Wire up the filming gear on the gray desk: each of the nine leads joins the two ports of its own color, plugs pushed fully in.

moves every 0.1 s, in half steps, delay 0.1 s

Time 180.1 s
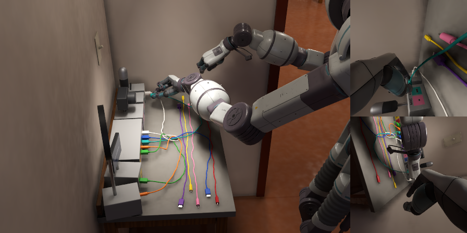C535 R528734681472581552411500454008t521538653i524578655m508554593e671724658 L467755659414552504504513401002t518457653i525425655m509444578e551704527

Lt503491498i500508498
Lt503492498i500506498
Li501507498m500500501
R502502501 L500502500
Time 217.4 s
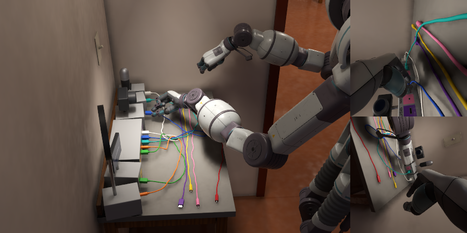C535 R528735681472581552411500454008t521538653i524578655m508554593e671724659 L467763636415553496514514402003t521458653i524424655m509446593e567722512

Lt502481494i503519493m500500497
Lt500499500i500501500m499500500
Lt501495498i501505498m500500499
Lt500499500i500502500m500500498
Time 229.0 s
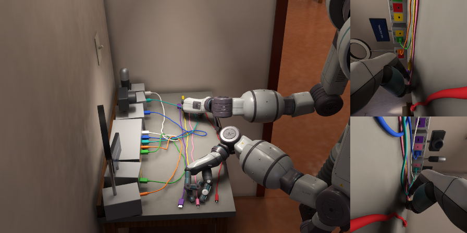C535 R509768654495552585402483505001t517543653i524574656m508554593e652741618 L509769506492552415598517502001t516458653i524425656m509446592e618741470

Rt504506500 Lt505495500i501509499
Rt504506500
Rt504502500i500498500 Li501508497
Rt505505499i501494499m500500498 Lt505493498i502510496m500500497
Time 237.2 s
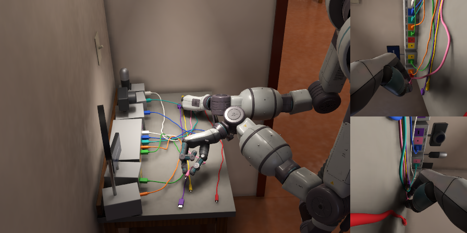C535 R509768659497552586402482507000t518546653i524571655m509554589e651741622 L503753526470553420595516475000t518456653i525430655m509445584e611740471

hold
Rm500500496
hold
R500500500m500500496 L499498504500502500500
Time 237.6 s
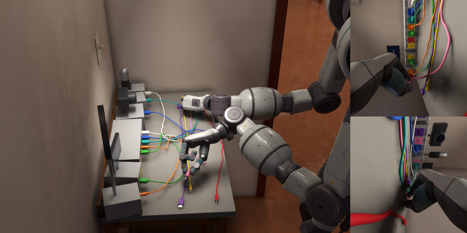C535 R509768659497552586402482507000t518546653i524571655m509554584e651741622 L503753526470553420595516475000t518456653i525430655m509445584e611740471

R499494497 L496498511500504500500
R498484493m500501497 L495496515500506500500
R497472489t503508498i501492498 L495496515500508500500
R498468487500496500500t503505499i501495499m500501500 L495494517500510500500
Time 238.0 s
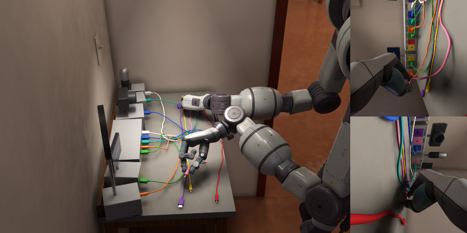C535 R509767659497552586402482507000t519545653i524571655m509555580e651741622 L502752528468553421595516472000t518456653i525430655m509445584e611740471

R497468484500492500500m500500502 L493494523500510500500
R494468486500490500500m500500503 L491494529500512500500
R492470485498488499500t501506499 L490494532501514498500
R492474487495486494500 L490494532501516498500
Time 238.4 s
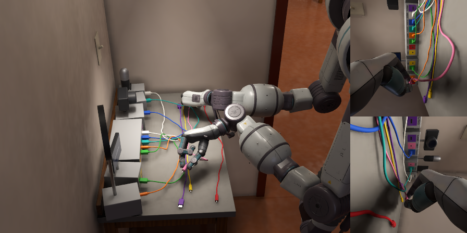C535 R508760656493552585402482503000t521545653i525571656m509555581e651740623 L500751532462552424592516465000t518456653i525430655m509445584e609740471

R489476488491482489500 L490492532500516500500
R487478489486480483500m500499501 L490494531500516500500
R484482491484478478500t502507498i501493498e477480560 L490494532500516500500
R482482492483478476500t502508497i501492497m500500499e469474566 L489496534501516498500
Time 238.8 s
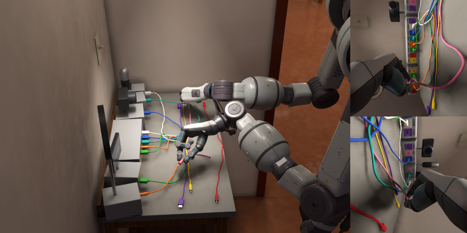C535 R505755652486557581401489491000t520545654i525571656m509555583e650738630 L498749540454553428588515455000t518456653i525430655m509445584e606739471

R482482492481478475500t502509497i501491497m500501497e462474561 L489494534501516498500
R480484490481478473500t502510497i501490497 L490496532500516500500
R480488490484478472500t502511497m500501498 L490500531500516500500t503494499i500505499e481496494
R478482489486478472500i502489497m500500498 L488496532500516500500e478492495
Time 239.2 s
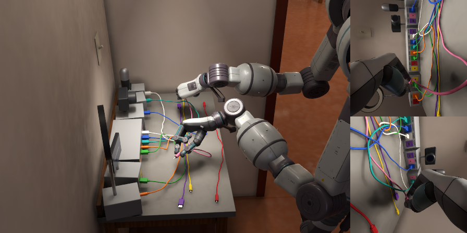C535 R501751650485570570404507473000t520545653i524571655m509555580e640732645 L495749548445552435581514443000t518456653i525430655m509445584e602738471

R476484488486478471500 L488496532501516498500e480492498
R474488488488476471500m500500499 L490498532501516498500
R475492486490474472500 L490500532500516500500
R476490484494474473500 L490498532500516500500
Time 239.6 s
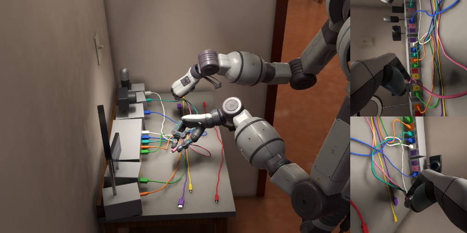C535 R496749646489578562414523455000t520546653i525571656m509556579e627725652 L492748555439553441574513434000t519456653i524430656m509445584e598737471

R474488483496476472500 L490498532500516500500
R472490481497474476500 L490500532501516498500
R472494481499468483500 L488502532501516498500
R475498480501466490500 L488500532500516500500t501493498i501507498m500500499
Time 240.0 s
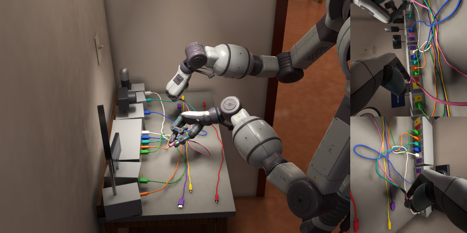C535 R490747642491580559430537439000t520546653i525571656m509556579e615719655 L490748563433553448566513426000t519456653i524430656m509445584e595736471

R475500480504464495500 L490502532500516500500t501494498i501506498
R477502480503464499500 L490502532501516498500
R480502483501464504500 L488502532501516498500
R484506484499464510500 L488502532500516500500e474490496
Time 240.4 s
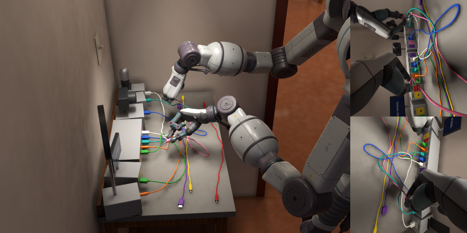C535 R485747639480579557447541425000t520546653i525571656m509556579e611717657 L488748569428553455559512420000t519456653i524430655m509445583e592735471

R490508486498466514500 L490504532500516500500m500500501e475490494
R492508487495466517500 L490504532500516500500
R491506489494466519500 L488502532500516500500
R490508491494468519500 L488504530500516500500
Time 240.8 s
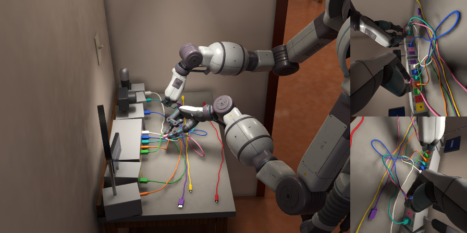C535 R482748635459577549465536414000t520546653i525571656m509556579e615716661 L485749577423553463549512414000t519456653i524430655m509445584e587733471

R488510492492468518500e527502513 L488504532501516498500
R485512493490470520500e526502510 L488506532501516498500
R485512493486470523500 L488504532500516500500
R483512493486472523500 L488504530500516500500
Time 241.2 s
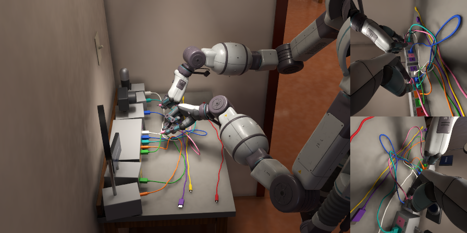C535 R478750632439572533481527406000t520546653i525571656m509556579e621716664 L482750584420553472539511409000t519456653i524430655m509445584e582731472

R483514493485472522500 L491506529500514500500
R483514495483472522500t502510498i501491497 L492504525500512500500
R482514497483474522500t502511497i501490496 L492502518501510498500m500500499
R482512497483478520500i501489496 L493504515501508498500
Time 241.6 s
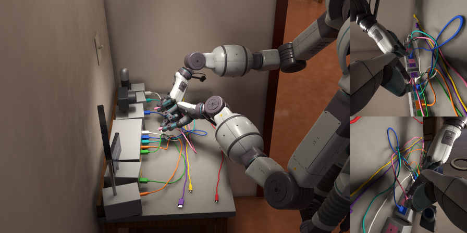C535 R474752629423563511498515401000t520546653i525571656m509556579e624715666 L480750590417552480530511405000t519456653i524430655m509445584e577729473

R485510495487482515500t502510497i501491497 L493502515500508500500
R490504497493490510500t502507498i501494498 L496500511500506500500
Rt502506499m500500502
Rm500499503 L502502501
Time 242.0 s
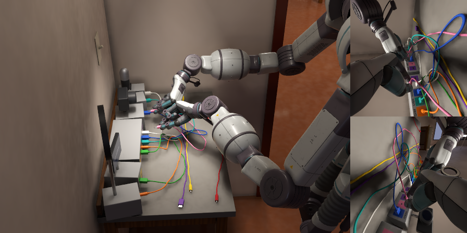C535 R470753628416554495510505401000t520546653i524571655m509556579e622717662 L478751594417553484525511404000t519456653i524430655m509445583e575727473

Rm500499504
Rt501506498
R500502500500498500500
hold
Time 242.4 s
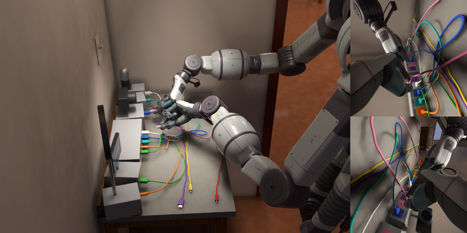C535 R470753628416554495510506401000t520545654i524571655m509555583e622717663 L479751594417553485525511404000t519456653i524430655m509445583e575727473

hold
hold
R500514500 L500500500
R500528500499498502500
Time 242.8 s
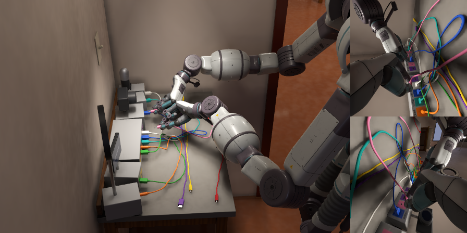C535 R470754628416553494511506401000t520545654i524571655m509555583e622717662 L479751594417553485525511404000t519456653i524430655m509445583e575727473

R498532499
R494524500
R490514499
R490508499
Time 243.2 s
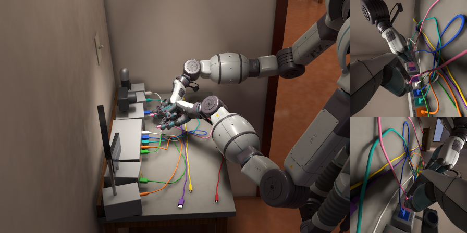C535 R469759628415553493512505401000t520545654i524571655m509555583e621719660 L479751594417553485525511404000t519456653i524430655m509445583e575727473

R492502500
R494500500
R496500499
hold
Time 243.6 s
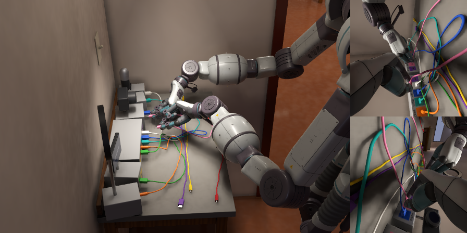C535 R468760628415553493511505401000t520545654i524571655m509555583e620719659 L479751594417553485525511404000t519456653i524430655m509445583e575727473

hold
hold
R498502499499500502500t501508497i501493498
R497502501499498504500t501509497m500500499
R496502501m500500498
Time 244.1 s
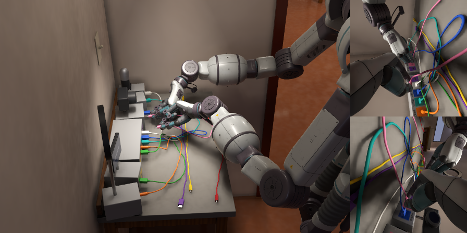C535 R467760627415552493512505401000t520545653i524571655m509555583e619719659 L479751594417553485525511404000t519456653i524430655m509445583e575727473

Rt501508498i501492498
R496500499
R496500499
R496500499
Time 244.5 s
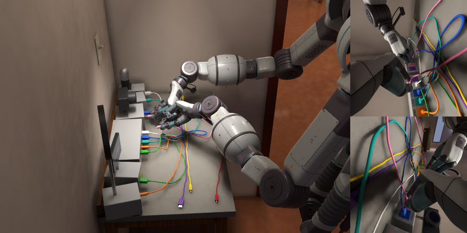C535 R466760627415551492512505401000t520546653i524571655m509555581e619719658 L479751594417553485525511404000t519456653i524430655m509445583e575727473

R496500499
R496500499
R494500500m500501499
R494500500
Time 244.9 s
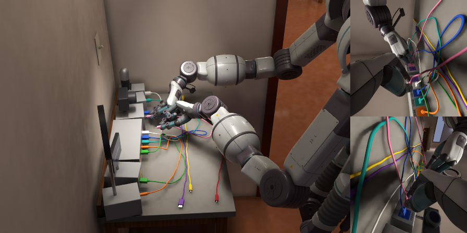C535 R465760627415551492512505401000t520546653i524571655m509555581e617719657 L479751594417553485525511404000t519456653i524430655m509445583e575727473

R494500500
R492500500t501510497i501491497m500500499
R492500500t501511497i501489497
Rt501512496i502488496
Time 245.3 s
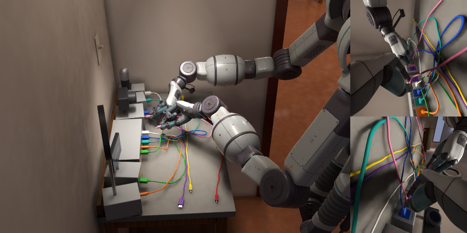C535 R465760627415552492512505401000t520546653i524571655m509556580e617719657 L479751594417553485525511404000t519456653i524430655m509445583e575727473

Rt501514496i502487496m500500499
Rt502515495i503486495
Rt502516495i503485495
Rt502517494i503484494
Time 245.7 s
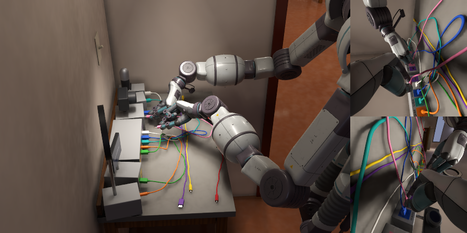C535 R465760627415552492512505401000t520546653i525570655m509556579e617719657 L479751594417553485525511404000t519456653i524430655m509445583e575727473

R492498500t502518494i502483494
R489498501
R487498500
R488500498t503512496
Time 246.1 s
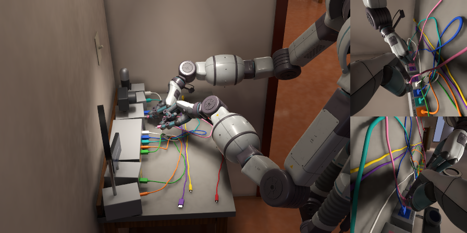C535 R464760627415551492512505401000t519552652i525565654m509556579e616719657 L479751594417553485525511404000t519456653i524430655m509445583e575727473

Rt504512496
hold
hold
Ri502487495
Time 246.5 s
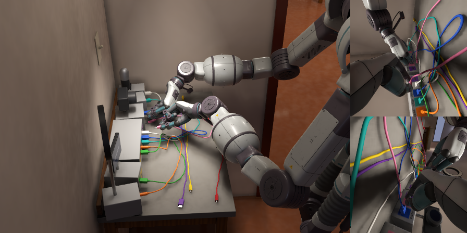C535 R463760627415551492512505401000t520552652i525565654m509556579e615719656 L479751594417553485525511404000t519456653i524430655m509445583e575727473

R502500501
R510498501496502499500t503508498i501492497m500499503
R521496500493502496500t502499500i500500499m500500507
R525498501488500490500t501490501i499509501m500497510
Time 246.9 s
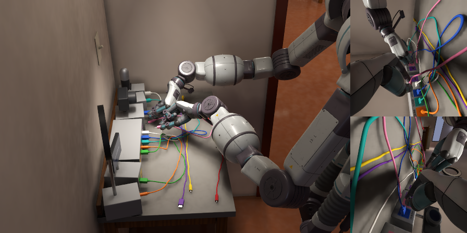C535 R464760627415552492511503401000t520551652i525565654m509555580e616719657 L478751594417553485525511404000t519456653i524430655m509445583e575727473

R518498503485498487500t501493501i499506502m500499510
R510508503482496484500t501492501i499507501m500500507
R501516503482494484500t500493500i499507500
R495520503485494483500
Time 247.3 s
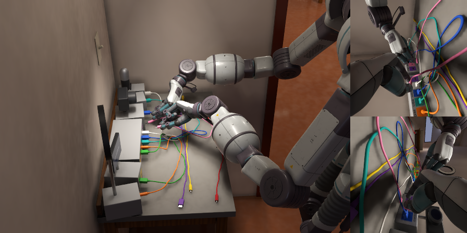C535 R468761627421559484513491401001t521542653i524573655m509554592e616718658 L479751594417553485525511404000t519456653i524430655m509445583e575727473

R493520502488494484500
R492520500495496488500t501498501i500501500
R490520497498498493500
R490518499
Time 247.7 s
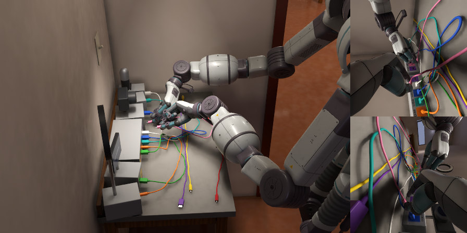C535 R467765627428565477515483403007t519539653i524578655m509554593e608716656 L479751594417553485525511404000t519456653i524430655m509445583e575727473

R489514501501500498500t503498501
R493510502
R496508501t504497501
hold
